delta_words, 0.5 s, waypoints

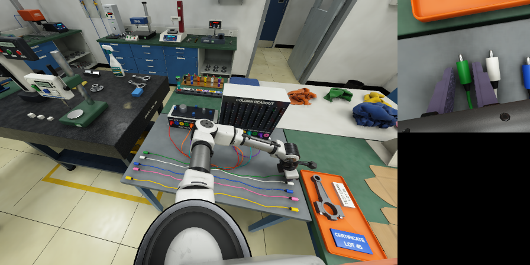R 465 662 295, 42 91 -4, -11 0 -99, 24. Base. Camera 677, 0 74 67, 100 0 0

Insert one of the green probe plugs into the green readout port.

R left 1 up 8 away 3 ccw 2 close 24 B500500500
